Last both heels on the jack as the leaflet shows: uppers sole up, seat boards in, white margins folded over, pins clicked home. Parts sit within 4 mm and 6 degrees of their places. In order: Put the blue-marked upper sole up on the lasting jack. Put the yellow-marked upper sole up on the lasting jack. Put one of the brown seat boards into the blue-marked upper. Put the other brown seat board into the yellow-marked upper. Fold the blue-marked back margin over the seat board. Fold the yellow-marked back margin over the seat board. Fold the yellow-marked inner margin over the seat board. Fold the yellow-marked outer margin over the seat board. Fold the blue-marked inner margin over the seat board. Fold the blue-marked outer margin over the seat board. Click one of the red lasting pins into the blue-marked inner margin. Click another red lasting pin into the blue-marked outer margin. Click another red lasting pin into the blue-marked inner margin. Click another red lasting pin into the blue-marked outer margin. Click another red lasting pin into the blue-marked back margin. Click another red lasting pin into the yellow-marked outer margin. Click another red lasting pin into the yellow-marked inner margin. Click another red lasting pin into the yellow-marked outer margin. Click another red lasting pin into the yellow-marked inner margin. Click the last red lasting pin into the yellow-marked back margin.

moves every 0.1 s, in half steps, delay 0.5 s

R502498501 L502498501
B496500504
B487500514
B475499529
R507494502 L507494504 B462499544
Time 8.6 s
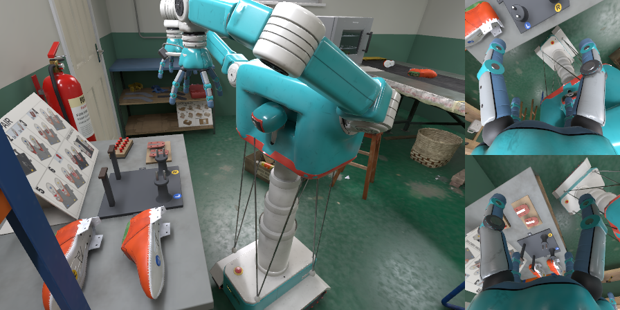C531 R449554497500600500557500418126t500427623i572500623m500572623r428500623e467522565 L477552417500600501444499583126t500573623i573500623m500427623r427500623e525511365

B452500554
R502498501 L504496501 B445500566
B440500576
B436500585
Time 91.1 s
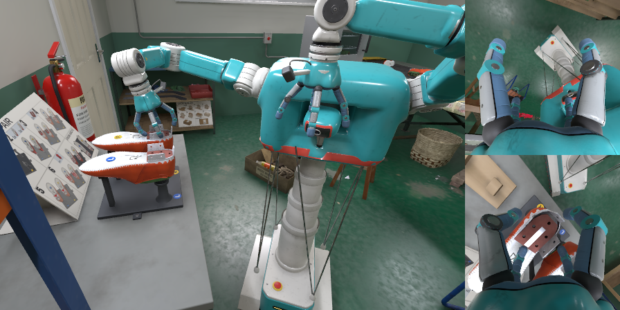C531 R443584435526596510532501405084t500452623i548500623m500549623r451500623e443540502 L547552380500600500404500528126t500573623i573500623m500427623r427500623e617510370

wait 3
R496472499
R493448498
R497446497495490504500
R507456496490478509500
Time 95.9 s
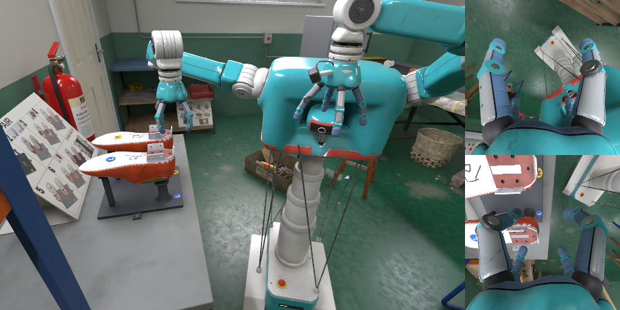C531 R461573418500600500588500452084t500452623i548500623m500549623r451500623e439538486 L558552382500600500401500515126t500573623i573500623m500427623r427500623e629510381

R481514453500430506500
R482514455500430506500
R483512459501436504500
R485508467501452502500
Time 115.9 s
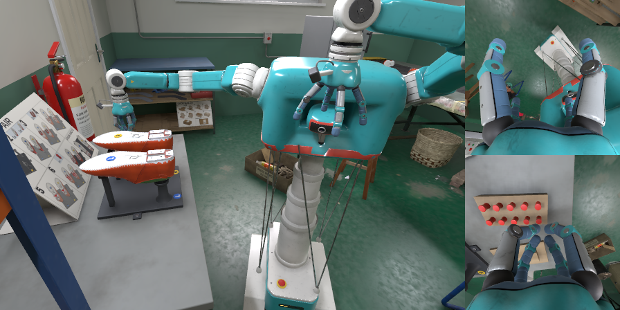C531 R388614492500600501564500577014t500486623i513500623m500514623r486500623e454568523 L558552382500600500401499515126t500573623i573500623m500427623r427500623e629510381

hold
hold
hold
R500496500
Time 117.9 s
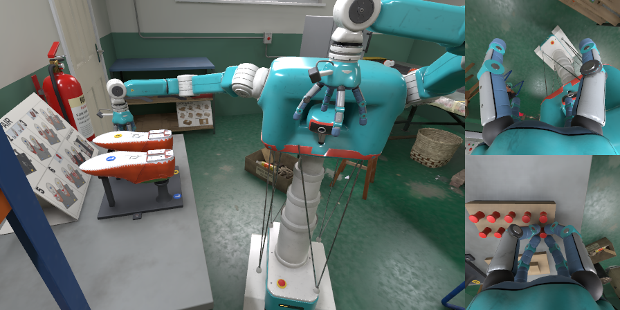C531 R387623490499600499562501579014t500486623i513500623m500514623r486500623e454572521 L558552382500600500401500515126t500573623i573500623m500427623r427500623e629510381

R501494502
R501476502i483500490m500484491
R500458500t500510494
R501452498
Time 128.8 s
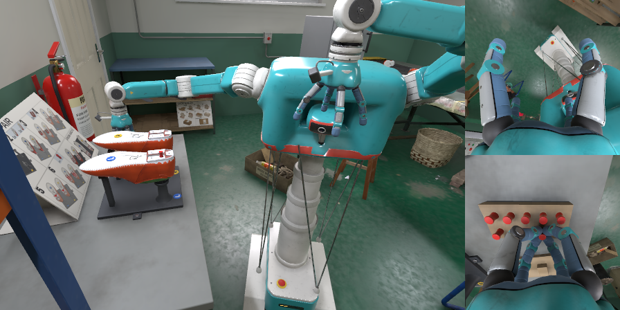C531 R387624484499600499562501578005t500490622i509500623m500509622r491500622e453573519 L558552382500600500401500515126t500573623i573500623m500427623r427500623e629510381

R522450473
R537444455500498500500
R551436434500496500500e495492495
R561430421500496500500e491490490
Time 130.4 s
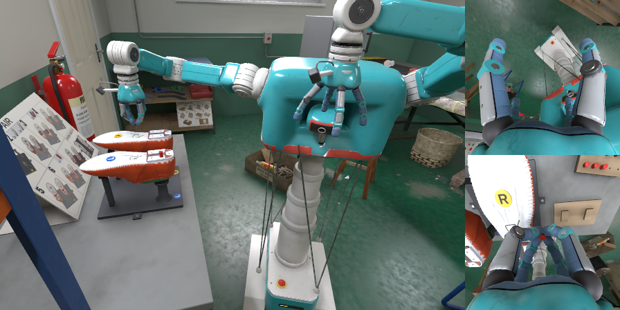C531 R423581440499600500555500584005t500491622i509500623m500509622r491500622e443552507 L558552382500600500401500515126t500573623i573500623m500427623r427500623e629510381

R550516439
R531536462498498499500
R515542486
R504534499
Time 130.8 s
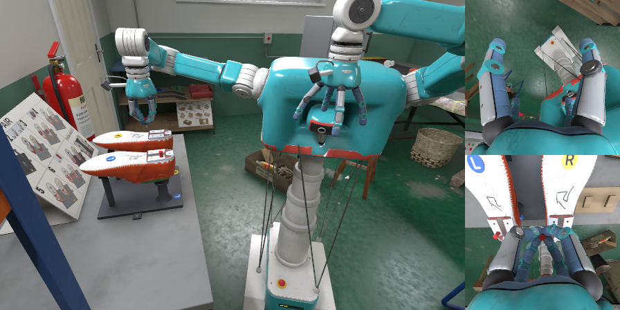C531 R440572420500600500551500586005t500491622i509500623m500509622r491500622e439540490 L558552382500600500401500515126t500573623i573500623m500427623r427500623e629510381

R501518502
hold
hold
hold
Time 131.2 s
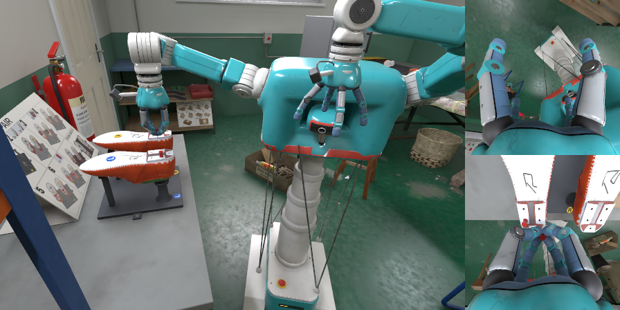C531 R451575406500600501549500587005t500491622i509500623m500509622r491500622e440530478 L558552382500600500401499515126t500573623i573500623m500427623r427500623e629510381

hold
R501498502
hold
hold
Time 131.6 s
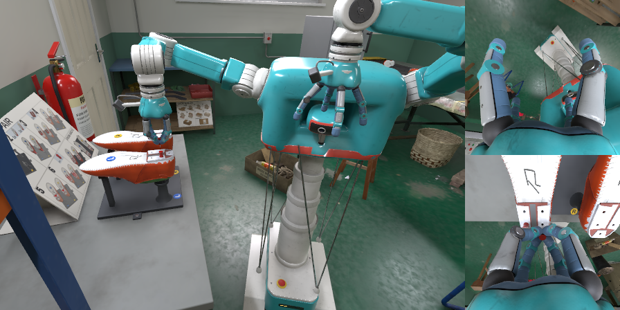C531 R452580405500600500548500587005t500491622i509500623m500509622r491500622e440530478 L558552382500600500401500515126t500573623i573500623m500427623r427500623e629510381

hold
R501500502
R501504502
R501506502
R501506502500498500500
R502506501
R502508501
R501510502
R501510502
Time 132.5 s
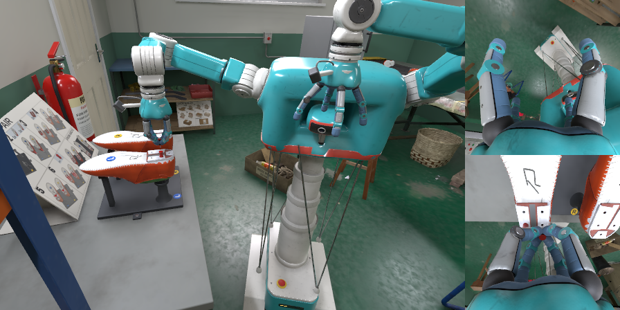C531 R452580406500600500548500587005t500491622i509500623m500509622r491500622e440531478 L558552382500600500401500515126t500573623i573500623m500427623r427500623e629510381

R501508502
R501510502
R501512502
R501514502
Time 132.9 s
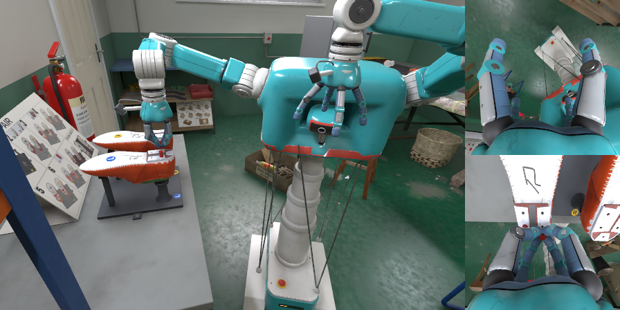C531 R452583406500600500548500588005t500491622i509500623m500509622r491500622e440531478 L558552382500600500401500515126t500573623i573500623m500427623r427500623e629510381

R501516502
R501518502
R499518502
R501514502m500480487
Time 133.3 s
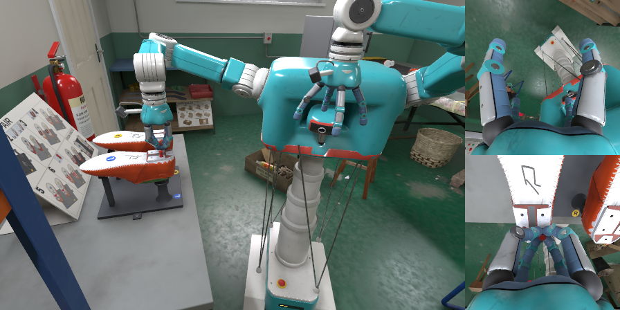C531 R452585406500600500548500588005t500491622i509500622m500509622r491500622e440531479 L558552382500600500401499515126t500573623i573500623m500427623r427500623e629510381

hold
hold
hold
R501502502t500507497i489500494m500489495r511500494
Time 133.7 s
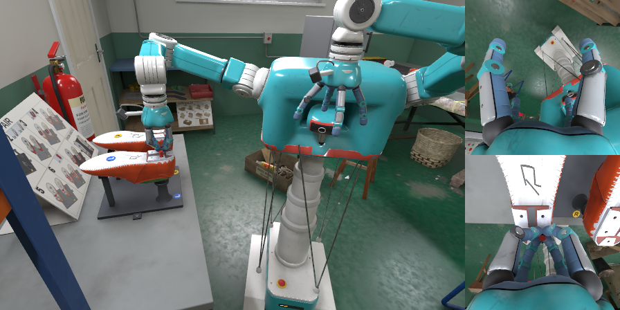C531 R452586406499600500548501588005t500491622i509500622m500509622r491500622e440531478 L558552382499600500401499515126t500573623i573500623m500427623r427500623e629510381

R501496502t500499500i499500500m500499500r501500500
R501494502t500499500i501500500m500501500r499500500
Rt500499499m500501499r499500499
Rt500500499i500500499r500500499
R500492500
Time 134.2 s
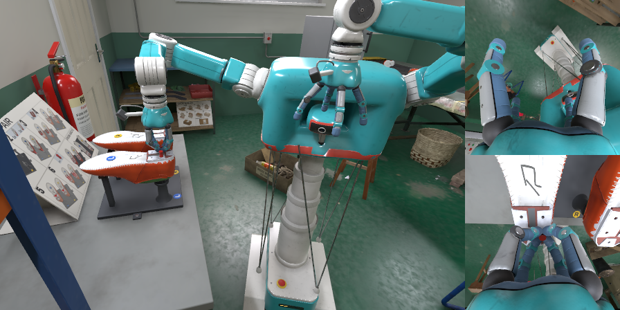C531 R452586406499600500548501588005t500491622i509500622m500509622r491500622e440531478 L558552382499600500401499515126t500573623i573500623m500427623r427500623e629510381

R499470502
R494450508
R477454529500502500500t500501500i501500500m500501500r500500499
R455466554500504500500t500499501m500502501r499500501
R432484579500506500500i502500501r498500501
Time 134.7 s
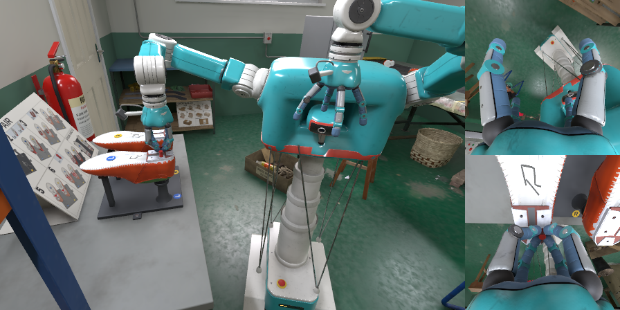C531 R452586406500600500548500588010t500488622i511500623m500511622r489500622e440531479 L558552382500600500401500515126t500573623i573500623m500427623r427500623e629510381

R420498596502506499500t500498501m500502501r498500501
R416508602502506499500
R414516604500506500500i501500500e519548578
R416522604501508502500r499500500e524536572
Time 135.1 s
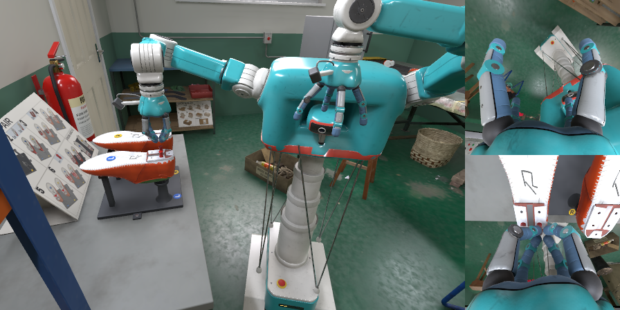C531 R450578408500600500548500588009t500489622i511500622m500511622r489500622e440533481 L558552382499600500401499515126t500573623i573500623m500427623r427500623e629510381

R416526604502508501500e526532564
R417534599502508501500
R417540599500506500500
R420544596500506500500
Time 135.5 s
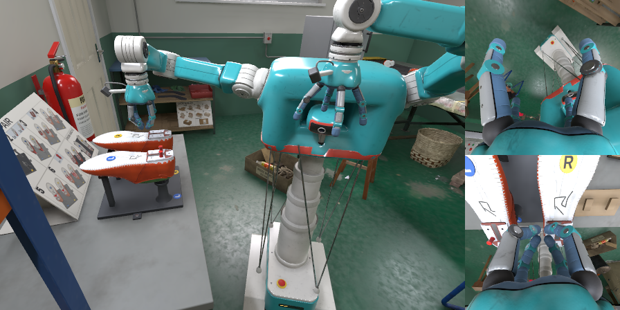C531 R433577427501600500551500586012t500487623i513500623m500513623r487500623e440548496 L558552382500600500401499515126t500573623i573500623m500427623r427500623e629510381

R422550594501506502500
R427560588501506502500
R433570582502506499500
R447578564502504499500
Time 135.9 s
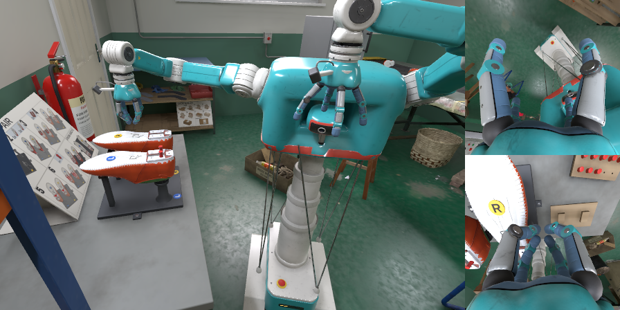C531 R415584448501600500556500583013t500487623i513500623m500513623r486500623e445555511 L558552382500600500401500515126t500573623i573500623m500427623r427500623e629510381

R464578543500502500500
R481564522
R494544508
R500520500
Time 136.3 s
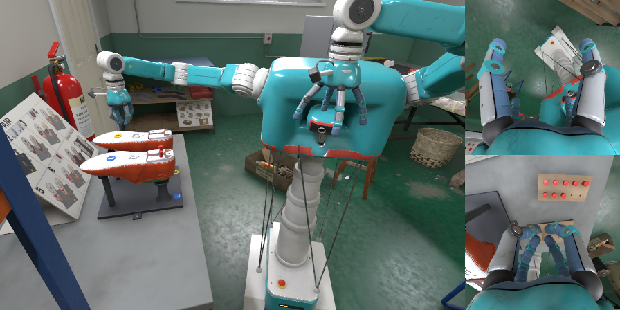C531 R397595468500600499560501580013t500487623i514500623m500513623r486500623e449560517 L558552382500600500401499515126t500573623i573500623m500427623r427500623e629510381

R502504499
hold
R500498500
R500498500
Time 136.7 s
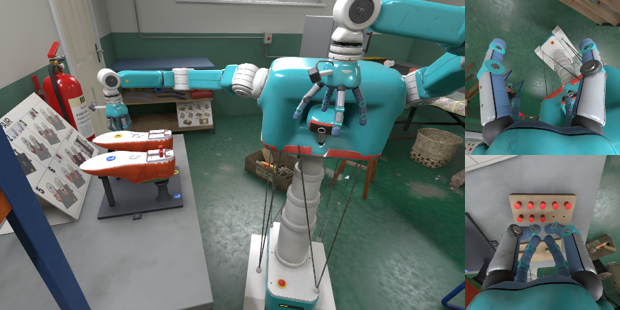C531 R388612478501600500562500579013t500487623i514500623m500513623r486500623e450565518 L558552382500600500401499515126t500573623i573500623m500427623r427500623e629510381

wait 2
R500512500499502502500
R500526500
R500532500
R500532500
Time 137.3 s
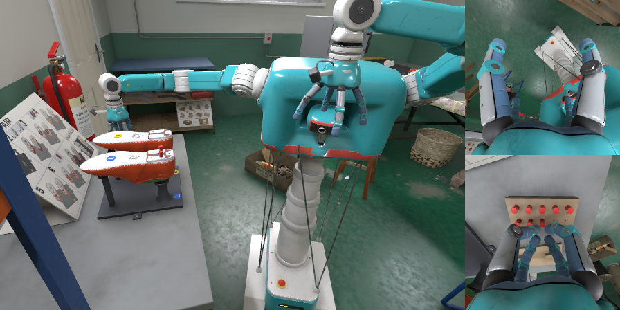C531 R388615478501600500562500579013t500487623i514500623m500513623r486500623e450566518 L558552382500600500401500515126t500573623i573500623m500427623r427500623e629510381

R500526500
R500516500t500504500i496500500m500496500r504500500
R500506500i495500500m500495500
Rt500504500i495500500m500495500r505500500
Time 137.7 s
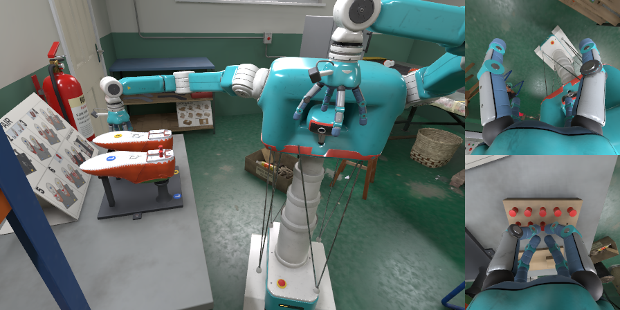C531 R388618478500600499562501578013t500487623i514500623m500513623r486500623e451568518 L558552382500600500401500515126t500573623i573500623m500427623r427500623e629510381

Rt500499500i499500500m500499500r505500500
Rt500503498i494500497m500494497r505500497
R501500502t500510494i485500491m500485491r513500492
Rt500512493i482500489m500483489r515500490
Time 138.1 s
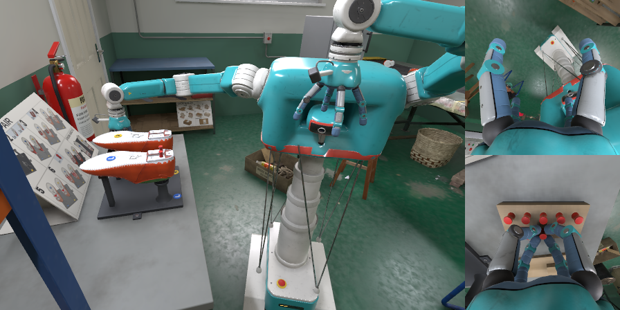C531 R388623478500600499563501578010t500489623i512500623m500512623r488500623e451570518 L558552382500600500401500515126t500573623i573500623m500427623r427500623e629510381

Rt500511494i484500490m500484490
R502494499t500510495
R500476500
R500452500
R503428497
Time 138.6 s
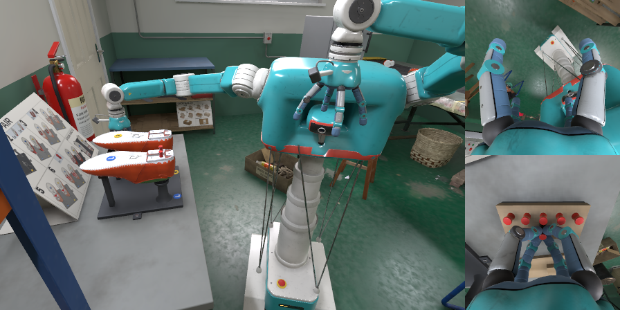C531 R388624478499600499563501578006t500490622i510500623m500510623r490500623e451570517 L558552382500600500401500515126t500573623i573500623m500427623r427500623e629510381

R508412490501498502500
R523402469e493468498
R537400446500496500500
R549410429500494500500t500511494i483500490m500484490r515500491
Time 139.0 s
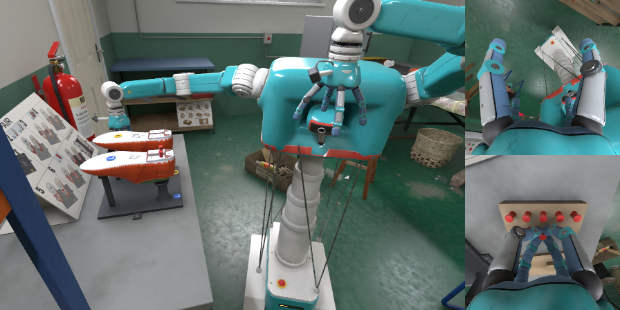C531 R388620478500600499563501578005t500491623i510500623m500510623r491500622e451569518 L558552382500600500401500515126t500573623i573500623m500427623r427500623e629510381

R557424418500494500500t500510494i484500491m500485491r514500491
R561436413499496498500
R564446408499494498500
R567454403500494500500
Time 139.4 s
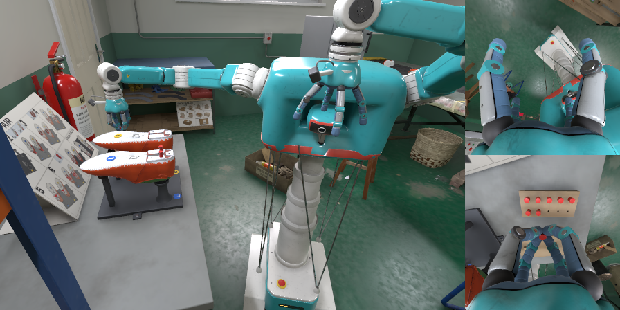C531 R392602473499600499561502579005t500491623i510500623m500510623r491500622e450562518 L558552382500600500401500515126t500573623i573500623m500427623r427500623e629510381

R568458401500494500500
R570464400499494498500
R570470400499494498500
R570476400500494500500t500511494i483500490m501483490r515500491
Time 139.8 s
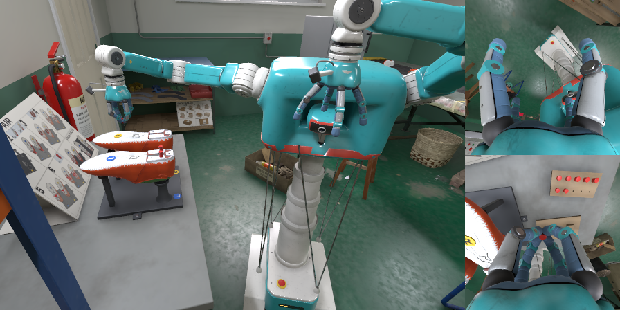C531 R404586455499600499558501581005t500491622i510500623m500510623r491500622e447557514 L558552382500600500401500515126t500573623i573500623m500427623r427500623e629510381

R572478400498492501500t500510495i484500491m501485491r514500492
R574482397498492499500t500511494i483500490m501484490r515500491
R572486400499494498500t500512493i481500488m501481489r517500490
R566494407499496498500t500514492i479500486m501479487r519500488
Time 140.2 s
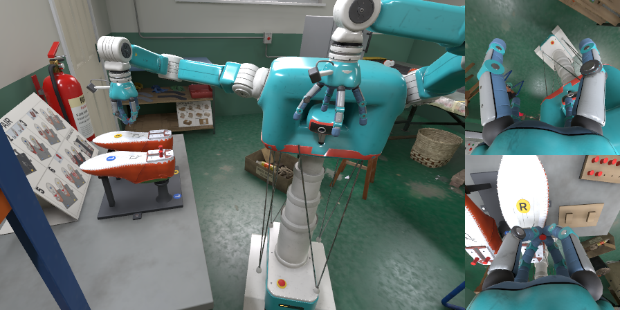C531 R420578434499600500554500584005t500491622i510500623m500510623r491500622e442550503 L558552382500600500401500515126t500573623i573500623m500427623r427500623e629510381

R557500420t500514491i478500485m501479486r520500487
R542508443498498501500m501479486
R526516466498498501500t500512492i481500488m501482488r517500489
R513522486499498498500t500509495i484500491m501485491r514500492
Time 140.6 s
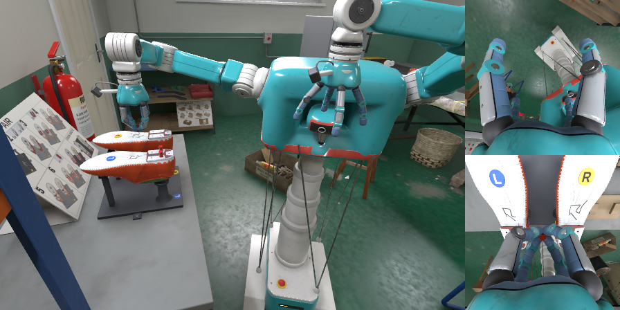C531 R436574412499600500550500587005t500491623i510500623m500510623r491500622e439538487 L558552382500600500401500515126t500573623i573500623m500427623r427500623e629510381

R503524497m501485491
R501514502m501485491
Rm501485491
R499498502
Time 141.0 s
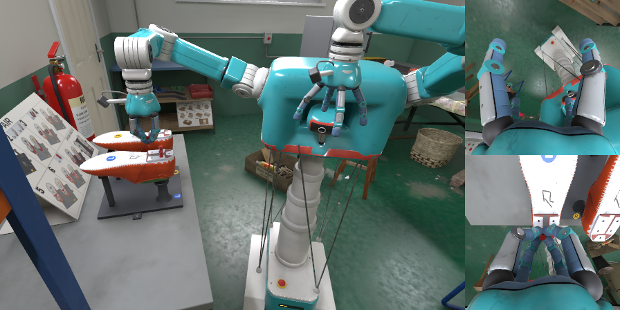C531 R447575397499600500549500587005t500491622i509500623m500509623r491500622e442524471 L558552382500600500401499515126t500573623i573500623m500427623r427500623e629510381

hold
hold
R501498502
hold
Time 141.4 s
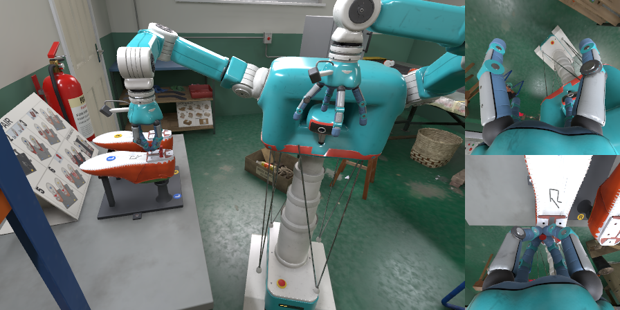C531 R448580396500600500548500588005t500491622i510500623m500510623r491500622e443523469 L558552382500600500401500515126t500573623i573500623m500427623r427500623e629510381

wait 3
R501498502
R501502502
R500506500
R500508500
R500508500
R500506500
R500504500
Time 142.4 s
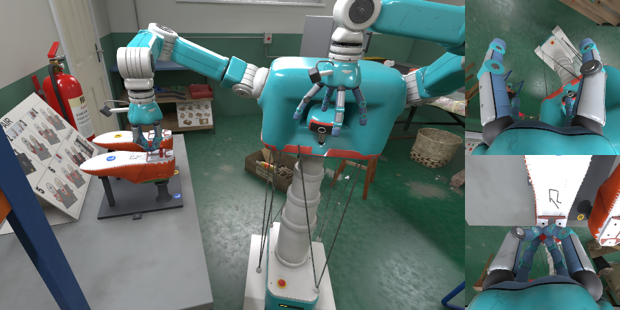C531 R448580396500600500548500588005t500491622i510500623m500510623r491500622e443524469 L558552382500600500401500515126t500573623i573500623m500427623r427500623e629510381

R500504500
R501504502
R501506502t500511494i483499490m501484491r515499491
R501496502t500513492i480499487m501481488r518499489
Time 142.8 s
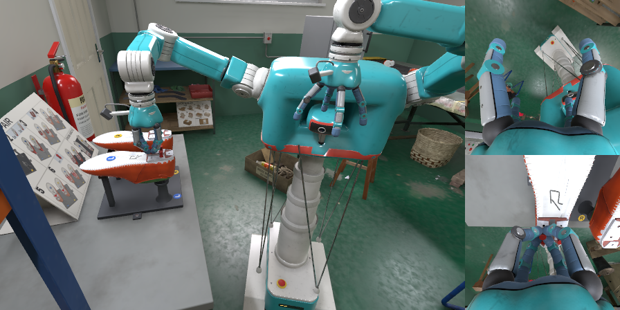C531 R448582395500600500548500588005t500491622i510500623m500510623r491500622e443524469 L558552382500600500401500515126t500573623i573500623m500427623r427500623e629510381

R499496502i480499487m501481488r518499489
Ri480499487m501481488r518499489
Ri480499487m501481488r518499489
Ri480499487m501481488r518499489
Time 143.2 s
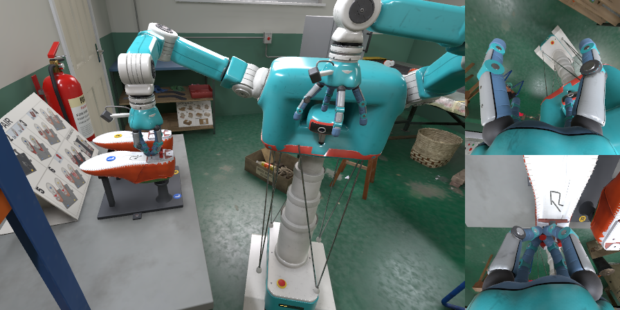C531 R448583395500600500548500588005t500491622i510500623m500509623r491500622e443524468 L558552382500600500401499515126t500573623i573500623m500427623r427500623e629510381

Ri480499487m501481488r518499489
R501496502t500510495i484499490m501485491r514499492
R501494504i484499490m501485491r514499492
R501494502i484499490m501485491r514499492
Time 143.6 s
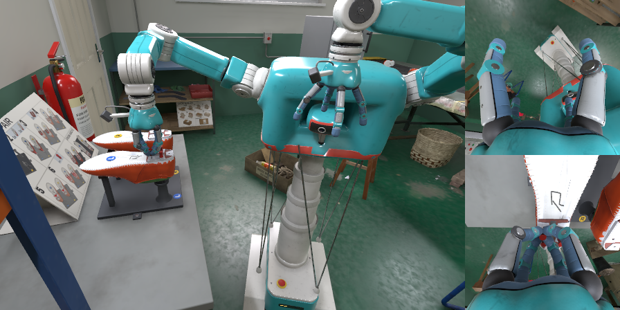C531 R448583395500600500548500588005t500491622i509500623m500509623r491500622e443523468 L558552382500600500401500515126t500573623i573500623m500427623r427500623e629510381

R498494501i484499490m501485491r514499492
R496496501i484499490m501485491r514499492
Rt500510494i484499490m501485491r514499492
R499498502i484499490m501485491r514499492
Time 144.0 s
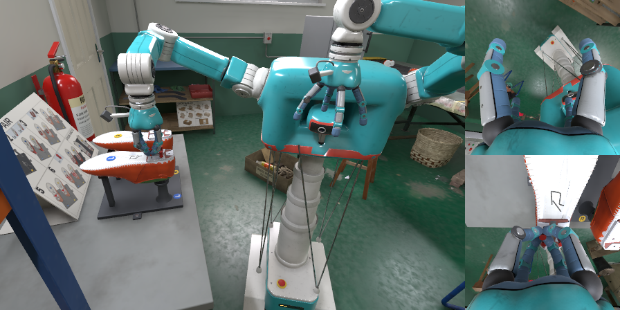C531 R448583395500600500548500588005t500491622i509500623m500510623r491500622e443523468 L558552382500600500401499515126t500573623i573500623m500427623r427500623e629510381

R499502502i484499490m501485491r514499492
R498504501i484499490m501485491r514499492
R500504500i484499490m502485491r514499492
R501504502i484499490m502485491r514499492
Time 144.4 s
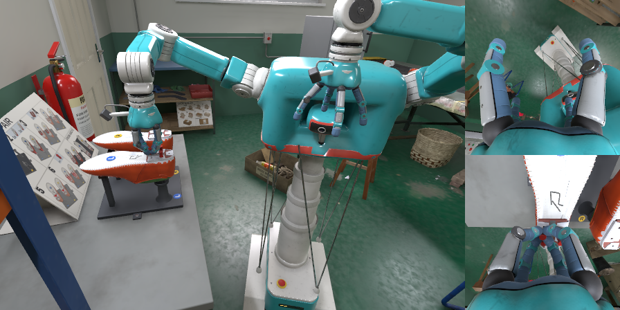C531 R447582395500600500548500588005t500491623i509500623m500510623r491500622e443524469 L558552382500600500401499515126t500573623i573500623m500427623r427500623e629510381

R501504502i484499490m502485491r514499492
R501504502i484499490m502485491r514499492
R501504502i484499490m502485491r514499492
R501504502i484499490m502485491r514499492
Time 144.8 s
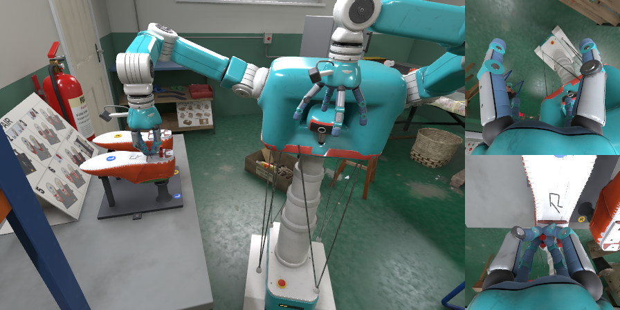C531 R447583395500600500548500588005t500491623i509500623m500510623r491500622e443524469 L558552382500600500401500515126t500573623i573500623m500427623r427500623e629510381

Ri484499490m502485491r514499492
Ri484499490m502485491r514499492
Ri484499490m502485491r514499492
Ri484499490m502485491r514499492
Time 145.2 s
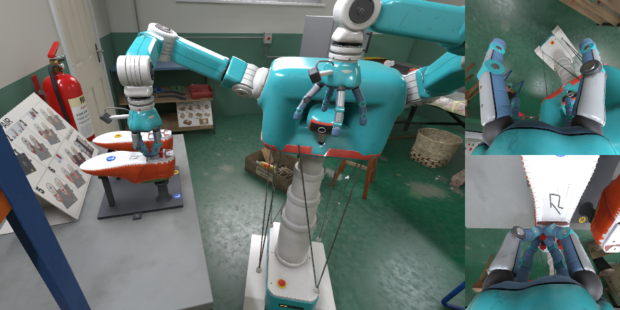C531 R447584395500600500548500588005t500491623i509500623m500510623r491500622e443524468 L558552382500600500401500515126t500573623i573500623m500427623r427500623e629510381

R500500500i484499490m502485491r514499492
R500502500i484499490m502485491r514499492
R501506502i484499490m502485491r514499492
R501508502i484499490m502485491r514499492
R501508502t500511494i483499490m502484491r515499491
R499510502t500512492i481499488m502482489r517499489
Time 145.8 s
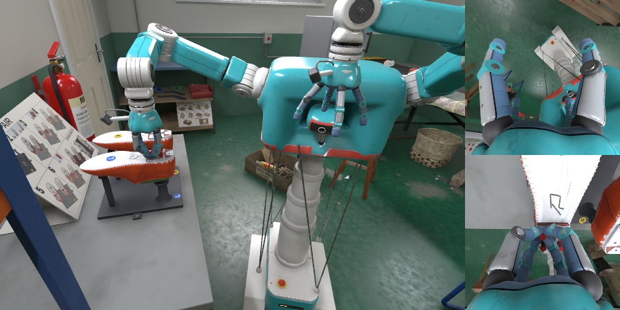C531 R447585396500600500548500588005t500491623i509500623m500510623r491500622e443524468 L558552382500600500401500515126t500573623i573500623m500427623r427500623e629510381

R499512504t500514491i479499486m502480487r519499487
Ri478499486m502479487r520499487
Ri478499485m502479487r520499487
Ri479499485m502480487r519499487
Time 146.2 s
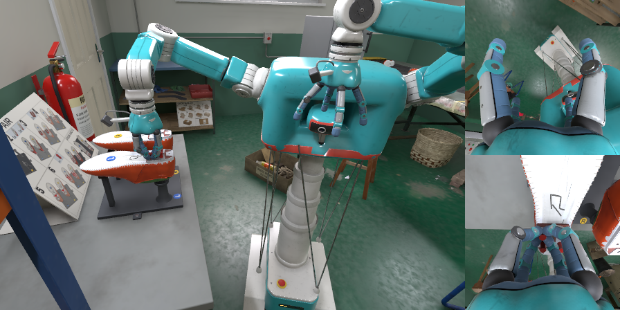C531 R447586395500600500548500588005t500491622i509500623m500509623r491500622e443524468 L558552382500600500401499515126t500573623i573500623m500427623r427500623e629510381

Ri479499485m502480487r519499487
R499508504t500508496i487499493m501488494r511499494
R497502505t500501500i499500500m500499500r501500500
R497500505t500499500i501500500m500501500r499500500
R499500504t500498500i502500500m500502500r498500500
R499500504500500500500
hold
R501494502
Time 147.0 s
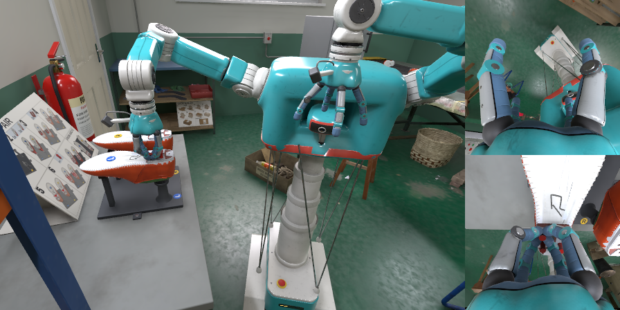C531 R447586395499600500548501588005t500491622i509500622m500509622r491500622e443524468 L558552382499600500401499515126t500573623i573500623m500427623r427500623e629510381

R500486500
R500480500
R500478500
R501480502t500504501i496500501m500496501r504500501
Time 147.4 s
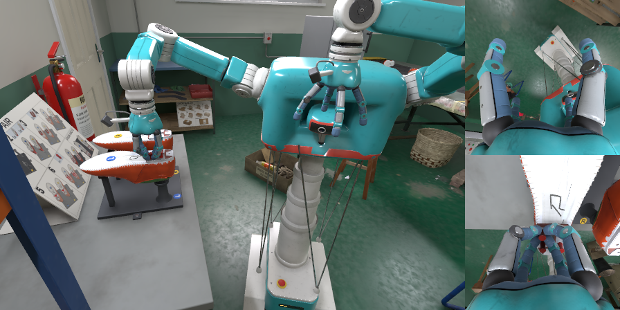C531 R447586395500600500548500588010t500489623i511500623m500512623r488500622e443524468 L558552382500600500401500515126t500573623i573500623m500427623r427500623e629510381

R502480506
R502480506t500503500i495500500m500497500r505500500
R502482506t500510494i485500491m500484490r514500491
R502486506t500521485i471500477m500470476r528500477
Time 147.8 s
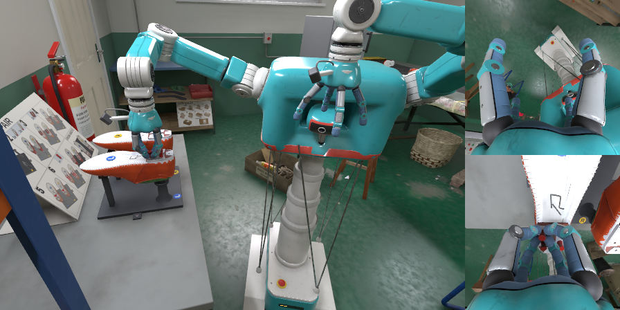C531 R447584395500600500548500588010t500488623i512500623m500512623r488500622e443524469 L558552382500600500401500515126t500573623i573500623m500427623r427500623e629510381

R501492504t500528476i463500462m500462462r537500463
Ri464500464r536500465
Rm500463464
Rt500526478r535500466
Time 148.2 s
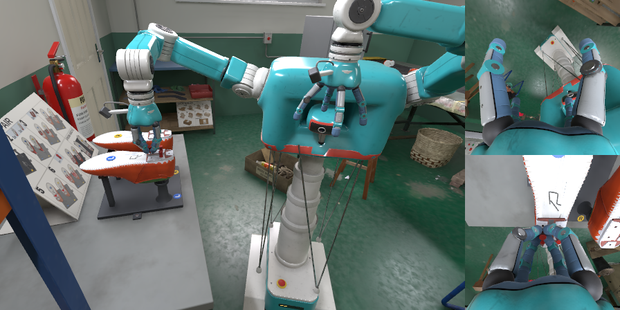C531 R447580396500600500548500588008t500490624i511500625m500511625r489500624e443524469 L558552382500600500401500515126t500573623i573500623m500427623r427500623e629510381

hold
hold
hold
hold
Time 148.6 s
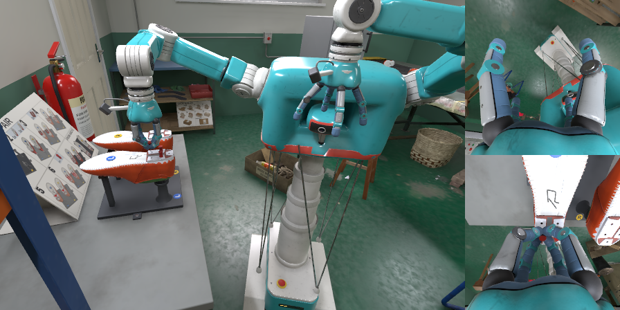C531 R447579396500600500548500588004t500492622i508500623m500509623r491500622e442524470 L558552382500600500401500515126t500573623i573500623m500427623r427500623e629510381

R500500500
R502502499
R502504499
R500506500
R501506502
R501508502
R501508502
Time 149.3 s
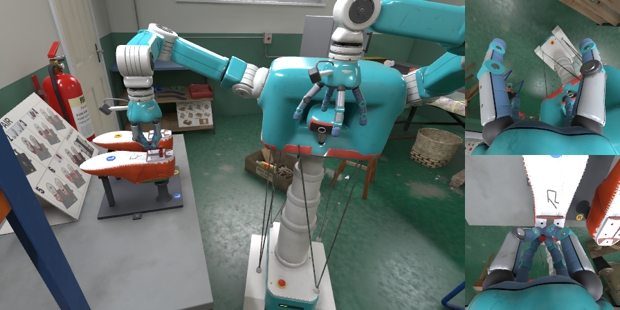C531 R447579396500600500548500588004t500492622i508500623m500509623r491500622e443524470 L558552382500600500401500515126t500573623i573500623m500427623r427500623e629510381

R501508502
R501508502
R500508500
R500508500
